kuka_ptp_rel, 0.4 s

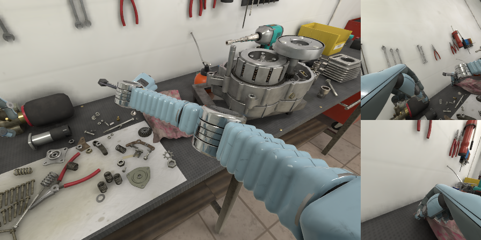R joints 71 16 -52 47 0 -61 111, 804 -72 936, 44 28 -85, 73 -67 15, 0, tips 18 77 127, 19 90 126, 7 71 69, -10 64 58, -22 62 51. L joints 1 71 9 130 55 -30 42, 512 225 1096, 37 -42 -83, -86 17 -47, 3, tips 17 -69 129, 16 -108 127, 7 -69 82, -10 -63 72, -20 -60 62. Torso joints 391. Head -19 41. Camera 126 -26 1356, 71 -24 -66, -32 -95 0

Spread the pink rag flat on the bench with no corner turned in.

R: PTP_REL {A1 0.78, A2 -0.94, A3 1.49, A4 -4.27, A5 3.16, A6 2.67, A7 -2.18}
L: GRIP(2.7)
